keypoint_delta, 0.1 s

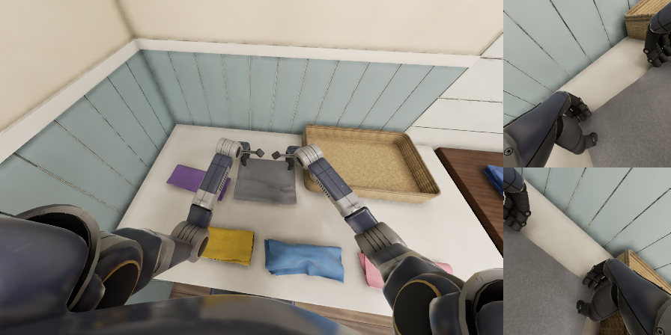R 172 629 461, -2 100 2, 4 -2 100, 31, tips 15 24 124, 21 70 125, 4 70 125, -13 71 122, -27 72 109. L -27 628 482, 7 100 1, -18 2 -98, 31, tips 15 -24 124, 21 -70 125, 4 -70 125, -12 -71 121, -28 -73 109. Base. Head 8 55. Camera 662, 0 82 57, 100 0 0

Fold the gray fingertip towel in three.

R500511500t500501500i500500500m500500500r500500500l500500500 L498512500502499495504499504t500500500i500500500m500500500r500500500l500500500 B500500500 E500500
